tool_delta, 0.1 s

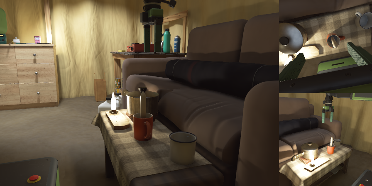R 50 -1 877, 0 100 0, 30 0 -95, 106. Camera 359, 0 20 98, 100 0 0

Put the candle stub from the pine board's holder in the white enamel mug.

R494487500500503491486
